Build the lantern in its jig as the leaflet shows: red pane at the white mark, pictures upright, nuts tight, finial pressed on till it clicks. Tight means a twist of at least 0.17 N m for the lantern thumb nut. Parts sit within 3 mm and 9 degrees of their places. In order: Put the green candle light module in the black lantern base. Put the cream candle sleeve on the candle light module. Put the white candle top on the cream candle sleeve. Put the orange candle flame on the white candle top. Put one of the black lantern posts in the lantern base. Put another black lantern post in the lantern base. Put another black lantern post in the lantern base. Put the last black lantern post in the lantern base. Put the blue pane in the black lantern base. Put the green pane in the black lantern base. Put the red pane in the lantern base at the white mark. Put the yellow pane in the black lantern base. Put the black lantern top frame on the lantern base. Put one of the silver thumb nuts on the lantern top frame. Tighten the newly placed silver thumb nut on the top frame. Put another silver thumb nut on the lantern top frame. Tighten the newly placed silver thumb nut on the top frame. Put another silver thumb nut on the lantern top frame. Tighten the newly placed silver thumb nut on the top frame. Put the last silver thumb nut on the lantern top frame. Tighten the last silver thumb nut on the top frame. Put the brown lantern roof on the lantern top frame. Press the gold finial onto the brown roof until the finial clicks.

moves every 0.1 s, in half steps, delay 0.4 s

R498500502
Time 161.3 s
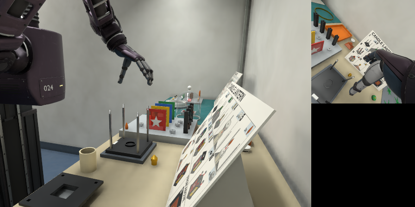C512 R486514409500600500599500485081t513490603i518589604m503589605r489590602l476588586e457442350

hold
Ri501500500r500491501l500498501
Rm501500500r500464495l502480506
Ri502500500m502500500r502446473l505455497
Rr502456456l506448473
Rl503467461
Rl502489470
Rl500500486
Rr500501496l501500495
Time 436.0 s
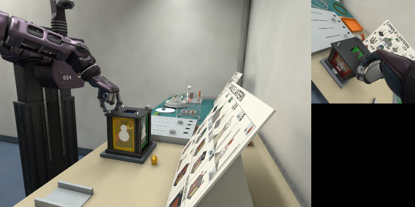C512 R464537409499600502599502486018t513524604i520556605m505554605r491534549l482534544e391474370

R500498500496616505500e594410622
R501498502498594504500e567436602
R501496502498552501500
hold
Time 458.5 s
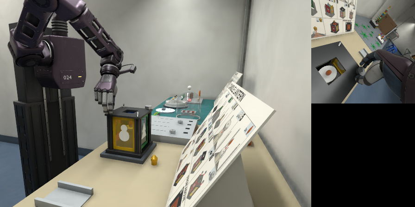C512 R465538410499600502496502400030t513518604i520561605m506560605r492534556l482533550e426451398

R499500503501412497500t500509498i500496499m500496499l500500499
R497500502502392499500t501516496i499492499m500492498r500500497l500500498e430512429
R497498502502388499500t501518495i499491498m500491497l501500498e409552394
R498498501502386496500t499495501i500502501m500502501r500500501l500500501e389588382
R500500500502386496500t497492501i501505501m500503501r500500502e380604394
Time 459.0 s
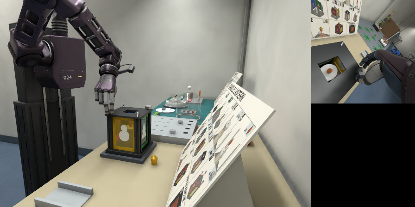C512 R465538410499600502512502401026t513521604i520559605m505559605r492534555l482533550e425448399

R500500500499388496500t495491501m500503501e388600420
R500500500501390497500t497495501r500500501
R500498500502404496500t499499500i499500500
R501498502502416496500t500501500i500499500m500499500
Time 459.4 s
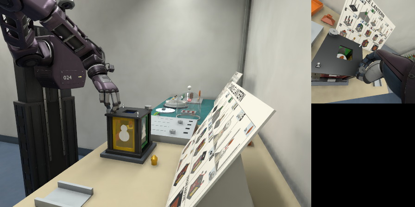C512 R465538410498600503578503437018t517526603i519555604m505557604r492534553l482533548e408457382

R503498501502430496500t501502500i500499500m500499500e484498498
R503498501501452497500
R503498501501478497500
hold
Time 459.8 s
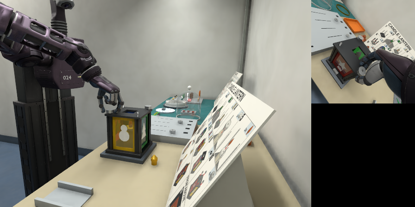C512 R465538410498600502600502507030t512517605i520560605m505560605r492534555l482533550e391469371

hold
R498500501500496500500
R498500497500494500500e491516494
R498498497500494500500
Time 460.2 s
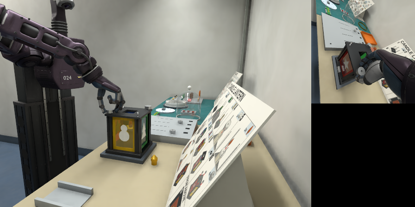C512 R465538410500600502592500540027t513519605i520559605m505559605r492534555l482533550e389469371

hold
hold
hold
Rt500505500i500495500m500495500
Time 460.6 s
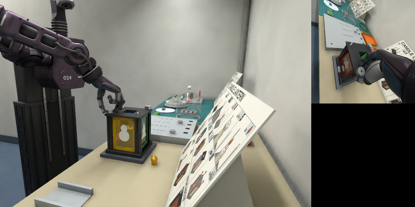C512 R465537409500600502591499542027t513519605i520559605m505559605r492534555l482533550e389470371

hold
Rt500505500i500495500m500495500
Rt500500499i500499500
Rt501511497i499494498m500495498r500500499l500500499
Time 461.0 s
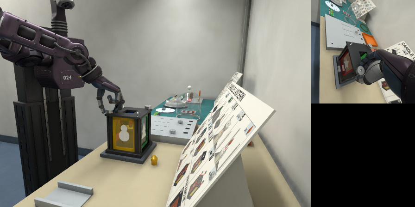C512 R465537409500600502590499543027t513519605i520559605m505559605r492534555l482533550e388471370

Rt502523492i498488496m500490495r500500498l501500498
R499500503t503531487i498484494m499486493r500500497
Rl501500498
Rt504529487i497484494r500500498l500500498
Rr500500498l500500498
Rt505528488r500500498l500500498
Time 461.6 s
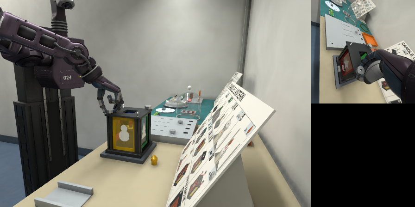C512 R465537409500600502590499543017t512524604i520555605m505553605r492534554l482533549e388471370

R501500504498504501500
R499500506499528503500i498483494r500500498l500501498e499510498
R499500506499556503500e496528493
R499500506498570501500e498544489
R501498502499550498500t508528487m501488495r500501498l500501499
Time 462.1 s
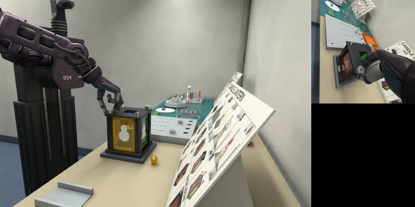C512 R465538409500600502590499543016t512525604i520555605m504552604r492533551l482533546e388471370

hold
R501500502500506500500t512528487l500501499
hold
Rt514528488i495485494m499487494r499501499
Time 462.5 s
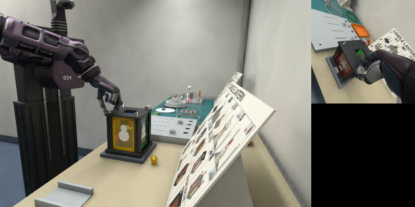C512 R464538409499600502600501510014t507526603i522553605m504553604r492533549l482534544e388475369

R499500503498516501500
R501500504498552501500
R501498504498566501500t515529487r500501500
R501498502500544500500
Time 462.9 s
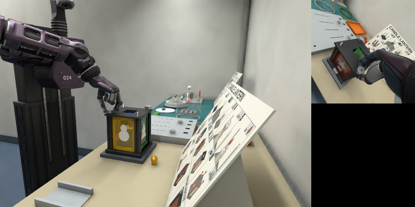C512 R465538409499600502600500505014t507526603i522552605m505553605r492534548l482535543e388477369

hold
hold
Rt512524490i498488495m500488495
Rt505510498i499495499m500495499
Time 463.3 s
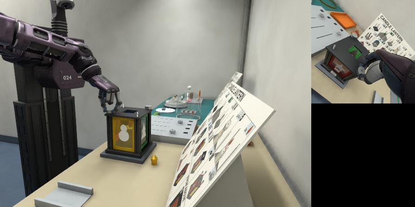C512 R465537410500600502597501475016t508525604i520553605m505554605r491536547l482535543e393477370

Rt500499500i500501500m500501500
Rt500497500i499503500m500503500
Rt500496500i500505500m500505500
Rt502493500i499507500m500507500r500499503l500500502
Rt503495500m500504500l500498504
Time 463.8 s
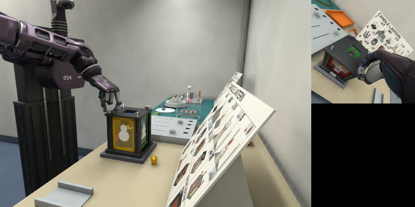C512 R465537410500600502596501473016t509524604i521553605m505554605r491536547l482535543e394477370

Rt503498500i500503500r500498504l500499503
Rr500499504l501498504
Rt502501500i500499500r500499504l501499503
Rr500500504
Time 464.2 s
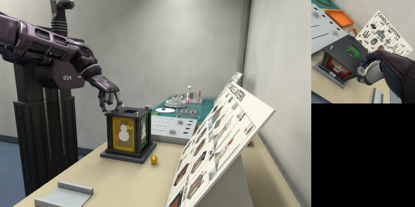C512 R465537409500600502596501472026t509520604i520558605m505559605r492536548l482535543e394477370

Rr500500502
Rl500500501
hold
R502490503
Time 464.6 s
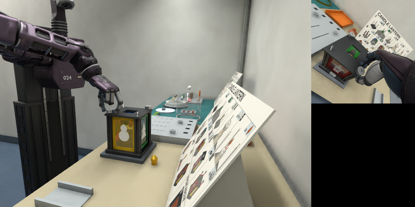C512 R465537410500600502596501472031t512518604i520561605m505561605r492534553l482533548e394477370

R504468507500502500500
R520452516500506500500
R548452533498510501500
R575468549498516501500e596464540
R589486559498520501500e612460558
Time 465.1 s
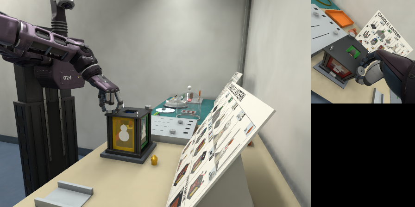C512 R465537410499600502596501472030t513518604i520560605m505561605r492534555l482533550e394477370

R594498563499522498500e614464571
R593504561499522498500e606468581
R593504561499522498500e600474590
R594504563497522499500e595490593
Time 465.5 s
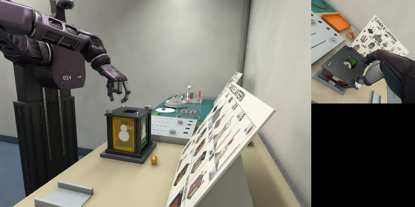C512 R473529415499600502594501466030t513518604i520560605m505561605r492534555l482533550e404470375

R594510563497522499500e588512591
R593522561499522498500e581530590
R588538557499520498500e575554585
R578558554498518497500e564586573
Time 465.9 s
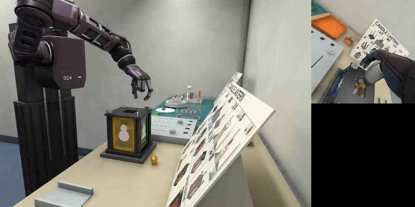C512 R492529427499600501587502452030t513518604i520560605m505561605r492534555l482533550e427464391

R563576542499514498500e552610557
R546592530499510498500e536624544
R528596517499506498500
R513592508e505592518
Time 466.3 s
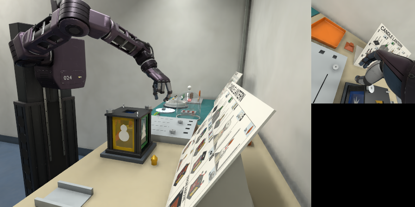C512 R511533439499600501579501439030t513518604i520560605m505561605r492534555l482533550e443469409

R504570502e497574507
R497544499499502498500
R499522498
hold
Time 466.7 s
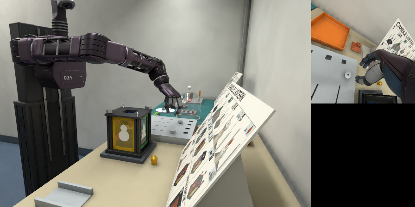C512 R521550446499600500574501433030t513518604i520560605m505561605r492534555l482533550e452490419

hold
hold
hold
hold
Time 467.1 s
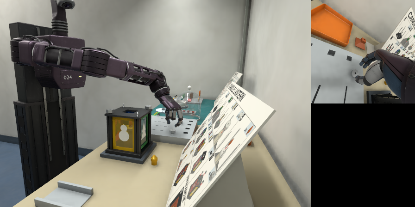C512 R522560446499600500573500432030t513518604i520560605m505561605r492534555l482533550e451501421

R498498501
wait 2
R497520502e493522497
R495538503e495538503
R495540503502500499500e494538502
R499524503
R498512501
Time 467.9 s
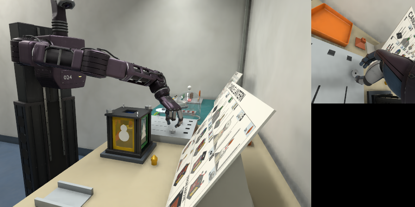C512 R522560446500600500574500432030t513518604i520560605m505561605r492534555l482533550e451501421

hold
hold
hold
Rt500504500i500495500m500495500
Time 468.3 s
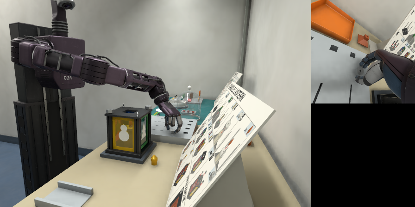C512 R521567446500600501574500432030t513518604i520560605m505561605r492534555l482533550e450507421

hold
Ri500495500m500495500
Rt500503500i500495500m500495500
Rt500503500i500495500m500495500
Rt500498500i500500499m500495500
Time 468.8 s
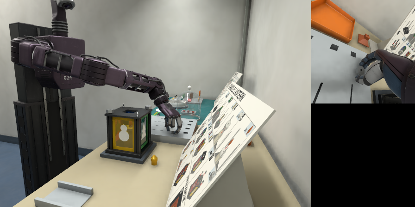C512 R521567446500600501574500432026t513520604i520558605m505559605r492534555l482533550e450507421

R496486501500494500500t500501500i500498500m500499500
R490462499500484500500t501508499i499496499m500498499
R481444496500470500500t501515497i499493499m500497498r500500498l501500498
R468442492500452500500t501512497i499494498e480440429
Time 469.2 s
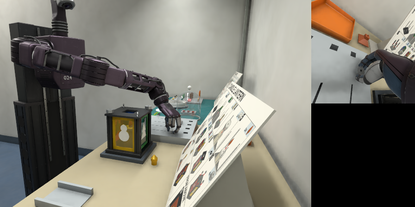C512 R521567446500600501574500432020t513521604i520554606m505553606r492534555l482533550e450507421

R457446490500436500500i499493498m500496498r500500497e466436415
R452448489500428500500t501511497i499492498m500494498l501500498e455450413
R450446490501426502500t501513496i499492497m500494497r500500498e449464419
R452446489501424502500t502514496r500500498l500500498
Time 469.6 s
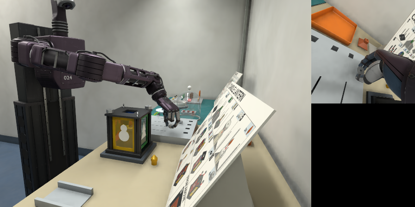C512 R519560445500600500583500444018t513522604i520554606m505553605r492534554l482533549e449504415

R452446489501424502500i498492497r500500498l500500498
R453446490500424500500r500500498
R453446490500424500500r500500498l500500498
R453446490501426502500
